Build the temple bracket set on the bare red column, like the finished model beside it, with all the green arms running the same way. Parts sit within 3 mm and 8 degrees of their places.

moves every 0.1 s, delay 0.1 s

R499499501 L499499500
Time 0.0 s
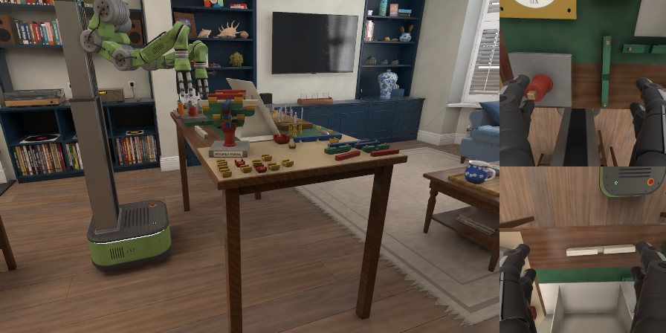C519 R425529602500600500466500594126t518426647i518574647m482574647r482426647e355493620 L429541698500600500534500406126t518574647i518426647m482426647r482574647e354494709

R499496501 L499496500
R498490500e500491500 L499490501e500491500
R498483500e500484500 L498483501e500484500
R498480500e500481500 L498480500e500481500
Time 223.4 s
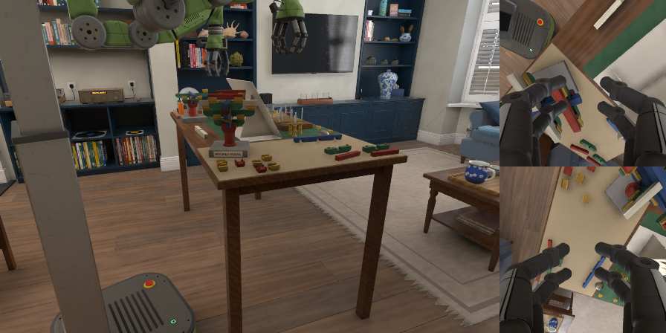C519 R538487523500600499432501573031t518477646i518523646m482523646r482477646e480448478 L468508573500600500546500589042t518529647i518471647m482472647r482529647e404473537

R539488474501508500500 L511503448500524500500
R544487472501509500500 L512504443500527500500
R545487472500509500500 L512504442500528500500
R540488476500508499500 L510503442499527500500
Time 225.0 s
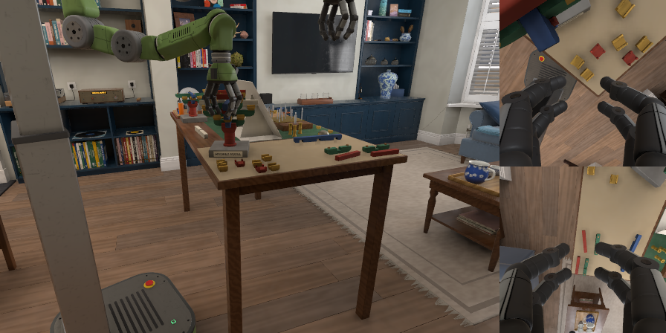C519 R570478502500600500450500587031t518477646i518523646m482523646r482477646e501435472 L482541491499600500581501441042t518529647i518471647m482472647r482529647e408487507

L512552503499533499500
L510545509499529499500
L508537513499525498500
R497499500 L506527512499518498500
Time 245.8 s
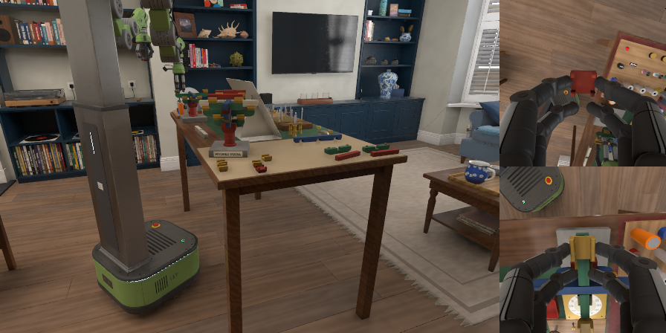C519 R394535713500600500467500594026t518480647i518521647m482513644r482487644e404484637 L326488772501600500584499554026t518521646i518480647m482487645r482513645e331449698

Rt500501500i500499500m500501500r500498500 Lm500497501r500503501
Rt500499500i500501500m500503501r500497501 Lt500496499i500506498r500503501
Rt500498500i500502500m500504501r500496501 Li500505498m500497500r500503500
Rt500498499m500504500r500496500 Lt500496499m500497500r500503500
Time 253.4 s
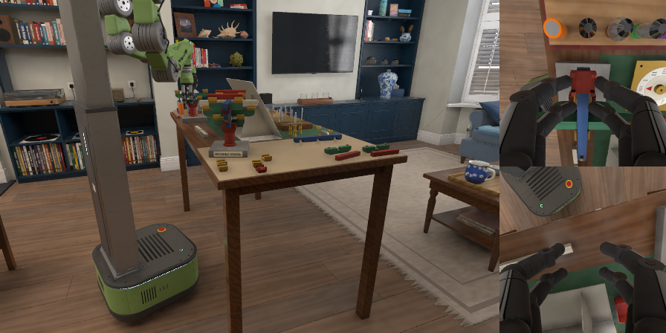C519 R418545654500600500488500599043t518471647i518529647m482530646r482471646e412504580 L404536735500600500594500533027t518521647i518479647m482484646r482516646e368484667

Lt500501500i500501500m500501500r500499500
Li500499500m500501499r500499499
Lt500502500i500498500m500499500r500501500
Lt500502500i500498500m500498500r500502500
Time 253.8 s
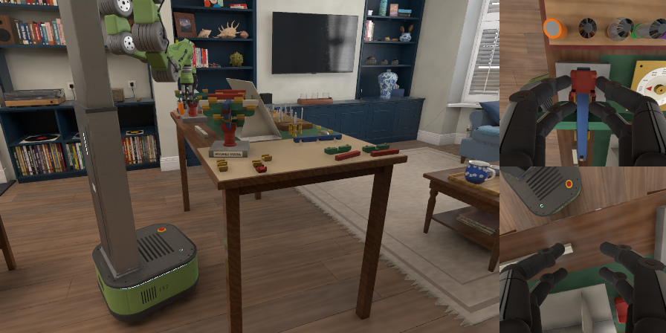C519 R418545654500600500488500599043t518471647i518529647m482530646r482471646e412504580 L404536735500600500594500533030t518523647i518477648m482484645r482516645e368484667

Lt500503500i500497500m500496500r500504500
Lt500507500i500493500m500489501r500511501
Lt500506500i500494499m500489501r500511501
Lt500504499m500491501r500509501
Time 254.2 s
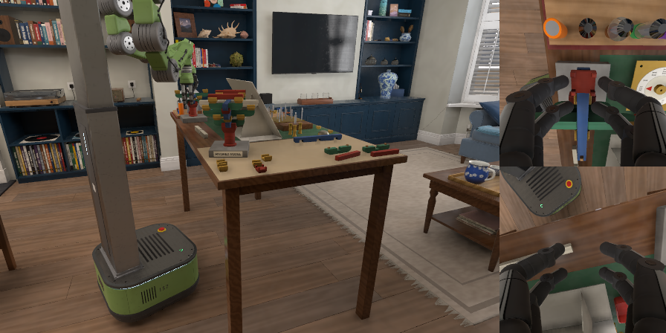C519 R418545654500600500488500599043t518471647i518529647m482530646r482471646e412504580 L404536735500600500594500533041t518529647i518472647m482476646r482524646e368484667

hold
hold
Lm500498500r500502500
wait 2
R508490499500501500500t500501500i500498500r500501500 L498489497
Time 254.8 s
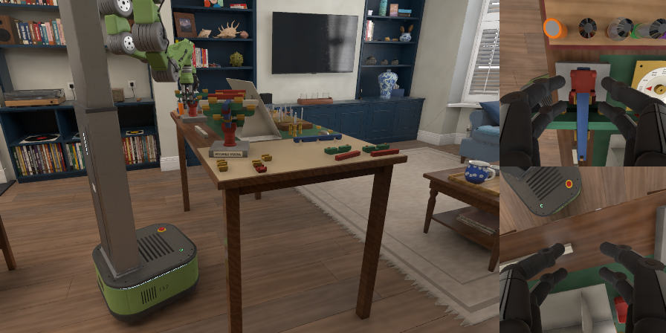C519 R418545654500600500488500599043t518471647i518529647m482530646r482471646e412504580 L404536735500600500594500533044t518530646i518470647m482470646r482530646e368484667

R517478499i500499500m500499500 L493479496500499500500
R527467501500502500500 L482477493500497500500
R534461502500503500500 L470481489500495501500
R539458504500503499500 L457492487500491501500
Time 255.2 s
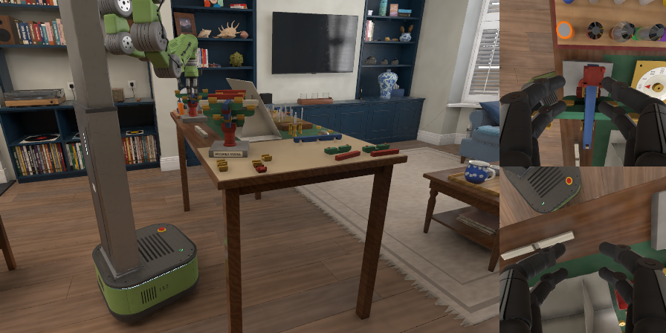C519 R429533654500600500491500600041t518471647i518528647m482529646r482472646e415497583 L396527733500600500593500537044t518530646i518470647m482470646r482530646e364481664

R541457506500503499500 L448506487500489500500
R544458506500504500500 L446520489500487500500
R547461504500504500500 L448529492500487501500
R549465501500504499500 L456532495499488501500
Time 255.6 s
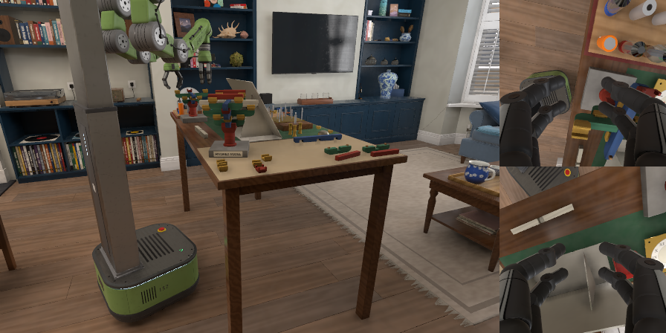C519 R445517656499600500495500600041t518471647i518528647m482529646r482472646e421485587 L376533730500600501586499551044t518530646i518470647m482470646r482530646e356485658

R551470498500505499500 L465529497499489501500
R553477492500506500500 L474521497500492501500
R553483485500506500500 L482514497501495500500
R553490476500507499500 L491507498
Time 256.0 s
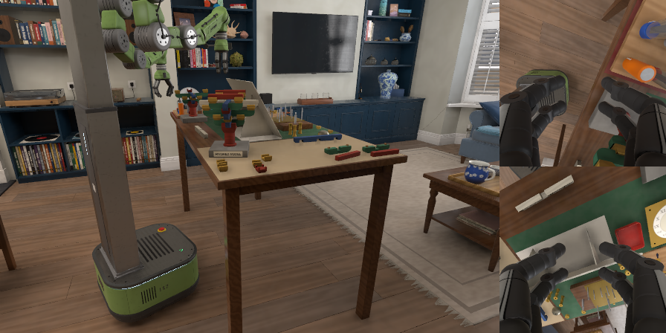C519 R471505653499600500504500600041t518471647i518528647m482529646r482472646e433470591 L361545730500600500577500563044t518530646i518470647m482470646r482530646e351492654

R552494470500507499500 L497501498
R549498465500507499500 L500498498500500501500
R547502462500508499500 L500499498
R544503458500508499500
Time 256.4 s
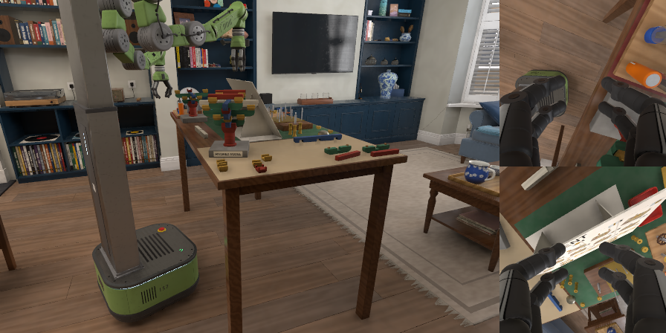C519 R492504638500600500515500599041t518471647i518528647m482529646r482472646e442469586 L361545729500600500577500564044t518530646i518470647m482470646r482530646e351492653

R541502455500508499500
R538501452500508499500
R534501449500508500500
R530500447499508500500
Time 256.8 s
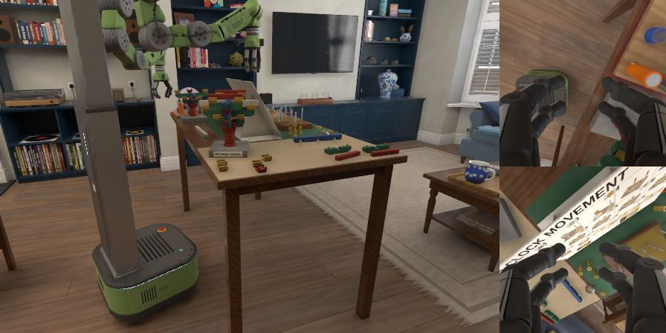C519 R508505617500600501527500596041t518471647i518528647m482529646r482472646e448470577 L361545729500600500577500564044t518530646i518470647m482470646r482530646e351492654

R528499445499508499500
R525500444499508499500
R522502443500508500500
R519504442500508500500
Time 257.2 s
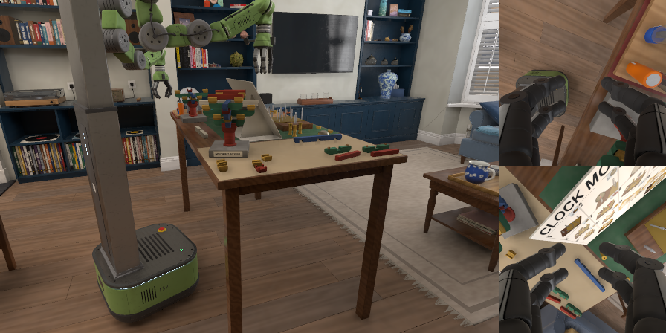C519 R518505592500600500539500592041t518471647i518528647m482529646r482472646e451470567 L361545729500600500577500564044t518530646i518470647m482470646r482530646e351492654

R516508442499508499500
R512513442499509499500
R510517442499510500500
R507521444499510500500
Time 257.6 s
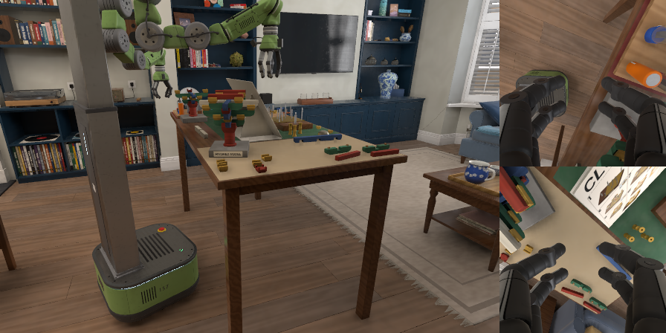C519 R523511567500600500551500586041t518471647i518528647m482529646r482472646e452475557 L361545729500600500577500564044t518530646i518470647m482470646r482530646e351492654

R505524445499509500500
R502528446499509500500
R501530448500510499500
R499532449500510499500
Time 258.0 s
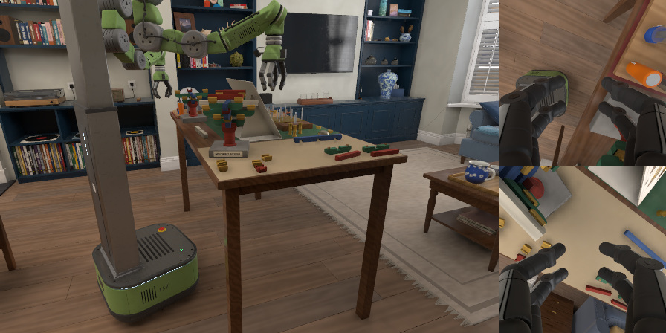C519 R524521547500600500561500579041t518471647i518528647m482529646r482472646e451481551 L361545729500600500577500564044t518530646i518470647m482470646r482530646e351492654

R497532448499510500500
R495533449499511500500
R495533450499511499500
R493533450500511499500
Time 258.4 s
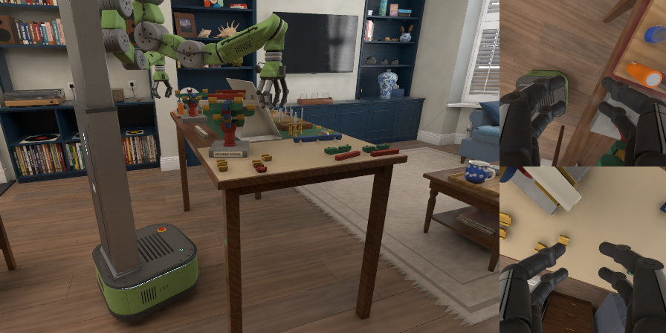C519 R522538522500600500574500567041t518472647i518528647m482529646r482472646e449492541 L361545729500600500577500564044t518530646i518470647m482470646r482530646e351492654

R493532450500512499500
R492532449499512500500
R491532450499512500500
R491532450499512499500
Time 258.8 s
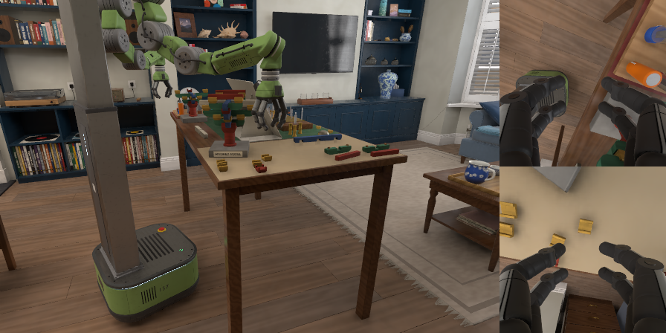C519 R518550503499600500584500555041t518472647i518528647m482529646r482472646e449495535 L361545729500600500577500564044t518530646i518470647m482470646r482530646e351492654

R491531451499512499500
R492527456499511499500
R493524463499509500500
R495518473499506500500
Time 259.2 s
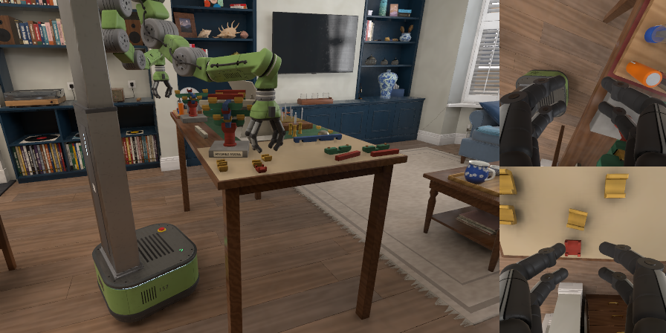C519 R514565481500600500592500538041t518472647i518528647m482529646r482472646e450496524 L361545729500600500577500564044t518530646i518470647m482470646r482530646e351492654

R497511483499504499500
R498504492
R498500497
R498499500500500500500
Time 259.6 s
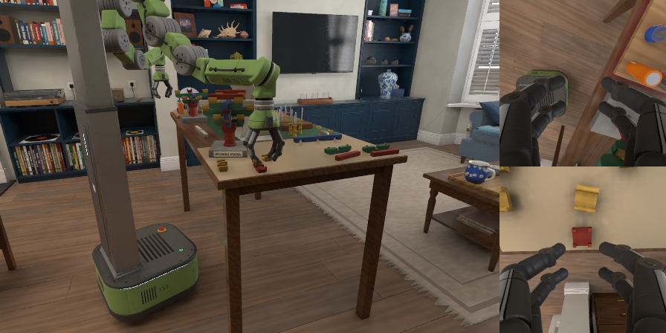C519 R513568476500600500594500535041t518472647i518528647m482529646r482472646e451495521 L361545729499600500577500564044t518530646i518470647m482470646r482530646e351492654

hold
R499499500
hold
L498500501
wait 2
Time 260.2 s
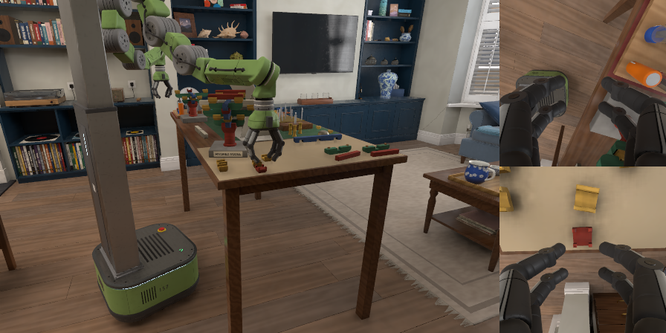C519 R513568476500600500594500535041t518472647i518528647m482529646r482472646e451495521 L361545729499600500577500564044t518530646i518470647m482470646r482530646e351492654

hold
R498507501
R498516502
R498519502 L499500500
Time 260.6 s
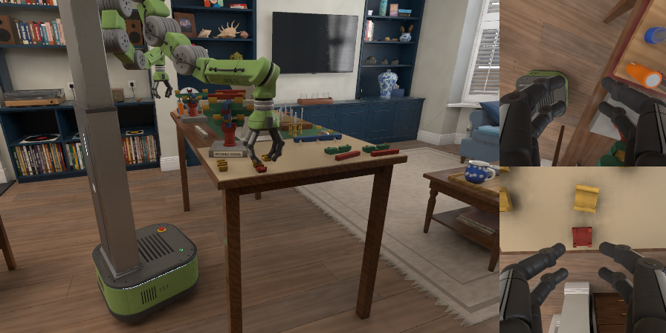C519 R513570477500600500594500535041t518472647i518528647m482529646r482472646e451495521 L361545730499600500577500564044t518530646i518470647m482470646r482530646e351492654

R499517501
R498514501
R498509500
R499504500
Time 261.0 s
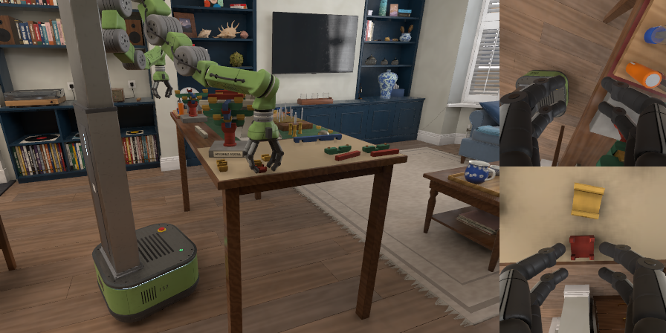C519 R513578477500600500594500535041t518472647i518528647m482529646r482472646e452496521 L361545730499600500577500564044t518530646i518470647m482470646r482530646e351492654

hold
hold
Rt500503500i500497500m500498500r500502500
Rt500505500i500494500m500492500r500505500
Rt500505500m500496500
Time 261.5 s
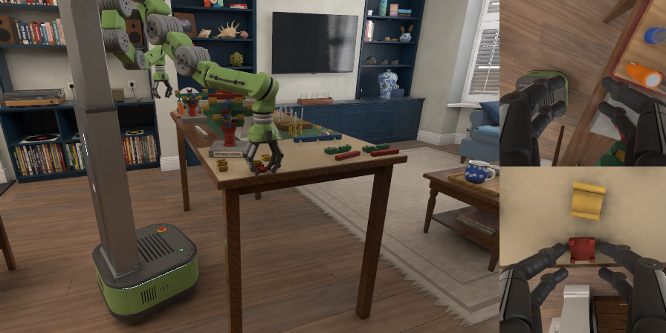C519 R513578477500600500594500535038t518473647i518527647m482528646r482472646e452496521 L361545730499600500577500564044t518530646i518470647m482470646r482530646e351492654

Rt500505500i500494500m500496500r500505500
Rt500505500i500495500m500496500r500505500
Rt500502500i500497500m500498500r500502500
Rt500505498i500493497m500494498r500506498
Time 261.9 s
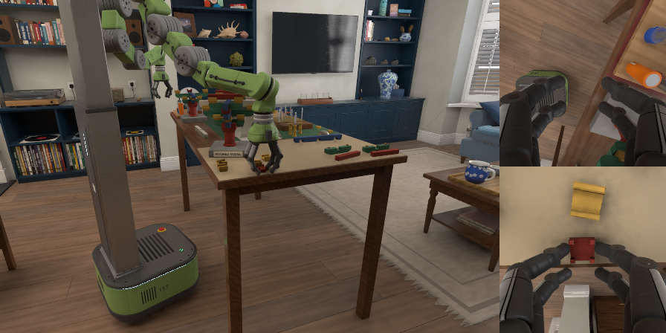C519 R513578477500600500594500535028t518478647i518522647m482522646r482478646e452496521 L361545730499600500577500564044t518530646i518470647m482470646r482530646e351492654

Rt500507497i500489496m500491497r500508497
hold
Rt500508498i500489497m500494499r500506499
hold
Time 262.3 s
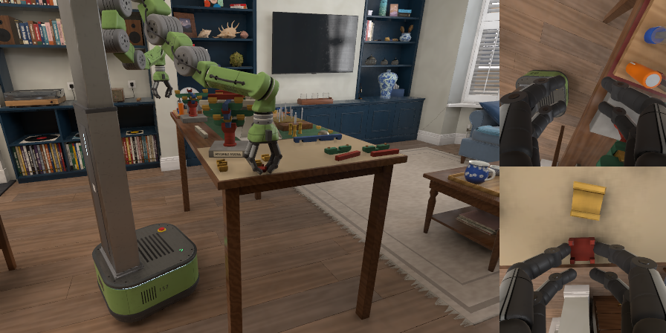C519 R513578477500600500594500535026t518479646i518521646m482514644r482486644e452496521 L361545730499600500577500564044t518530646i518470647m482470646r482530646e351492654

hold
Rt500507498
hold
R498499501t500506498i500491497m500502500r500498500
Rt500505499i500492498m500503501r500497501
Rt500504499i500493498r500496501
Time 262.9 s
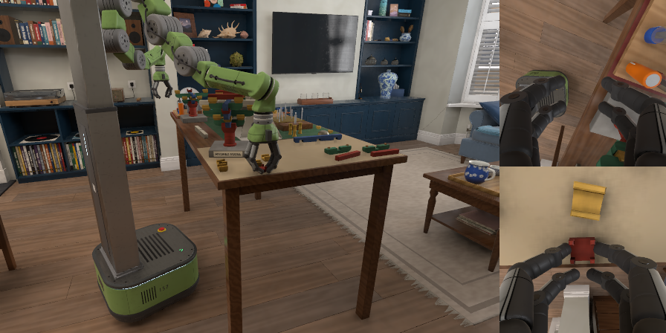C519 R513578477500600500594500535026t518479647i518521646m482513644r482487644e452496521 L361545730499600500577500564044t518530646i518470647m482470646r482530646e351492654

Rr500498501
Rt500505498r500499500
R499498500t500506498
R499490503
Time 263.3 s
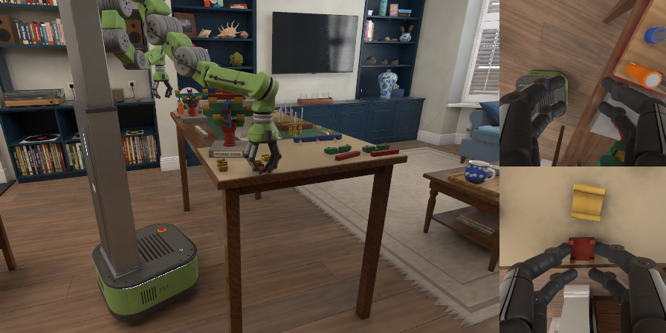C519 R513578477500600500594500535026t518479647i518521646m482515645r482485645e452496521 L361545730499600500577500564044t518530646i518470647m482470646r482530646e351492654

R501480508500498500500t500507498i500491497m500499499r500502499
R503469518500495500500i500490497m500497499r500503499
R506462528500493500500i500489497
R507459536500491500500t500507498
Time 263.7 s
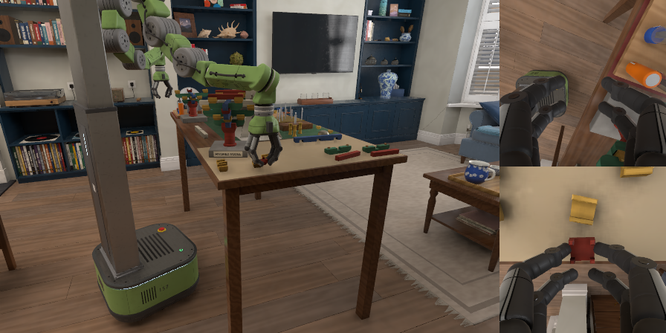C519 R514569483500600500592500539026t518479647i518521646m482514644r482487644e450497526 L361545729499600500577500564044t518530646i518470647m482470646r482530646e351492654

R508459542500489500500i500490497
R509460546501488500500i500491497m500501500r500499500
R509463548501489501500t500506498i500492498m500502501
R508466549501489501500m500503501r500498501
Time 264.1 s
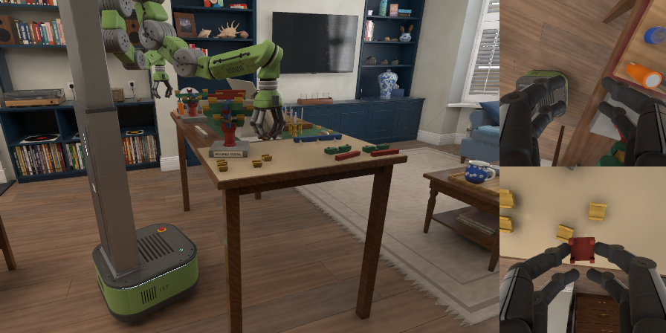C519 R519551501501600499585500553026t518479647i518521646m482513644r482487644e449496534 L361545730499600500577500564044t518530646i518470647m482470646r482530646e351492654

R507469552501489500500t500505498i500493498r500498501
R506471553500489500500i500492498
R505473554500489501500
R504474555501489501500t500507498i500490497m500498499r500502499
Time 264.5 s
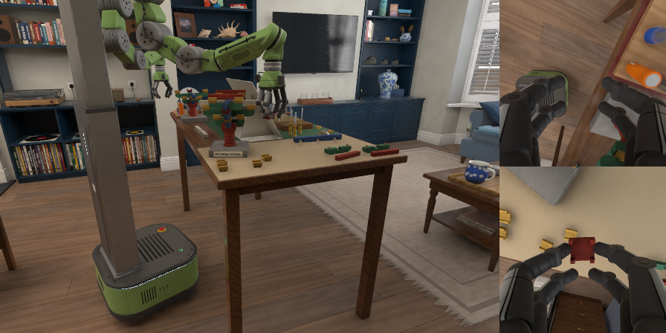C519 R523538523501600499575500566026t518479646i518521647m482515645r482485645e450493543 L361545730499600500577500564044t518530646i518470647m482470646r482530646e351492654

R503475556501489501500i500489497m500497499
R502475555501489500500r500503499
R501474554501489500500
R500474554501489500500r500501500
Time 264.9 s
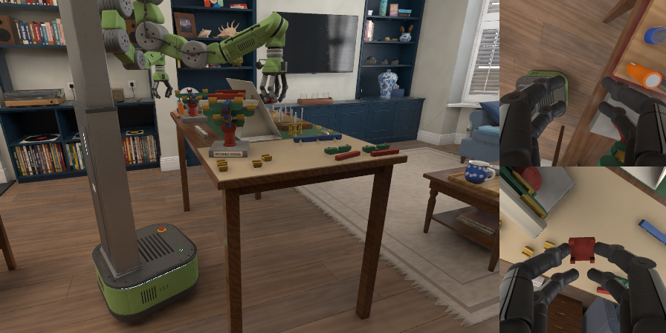C519 R526528547501600499563500578026t518479646i518520647m482513644r482487644e452488551 L361545730499600500577500564044t518530646i518470647m482470646r482530646e351492654

R498473554500489500500i500490497m500501500
R495474554500489500500i500491497r500498500
R493475554501490500500t500506499i500492498m500502501r500498501
R489477554501490501500
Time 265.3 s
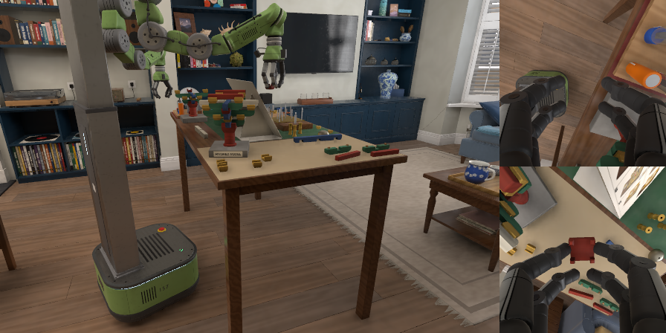C519 R526518568501600499551501586026t518479646i518520647m482513644r482488644e454482558 L361545730499600500577500564044t518530646i518470647m482470646r482530646e351492654

R485479554501490501500t500506498i500491497
R481482554501490500500i500492497m500501500r500499500
R478485553501490500500t500504498i500494498m500503500r500497500
R473488551500491500500i500495499m500504501r500496501
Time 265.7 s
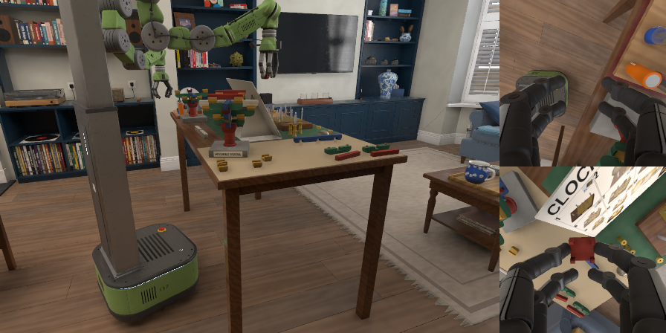C519 R520508595500600500536500593026t518479647i518521647m482514644r482486645e452473570 L361545730499600500577500564044t518530646i518470647m482470646r482530646e351492654

R470491550500491500500t500505498i500493498m500501500r500499500
R467494549501491500500t500507498i500490497m500497499r500503499
R465495548501492500500t500507498i500489496m500495498r500505498
R462496546501492501500i500488496
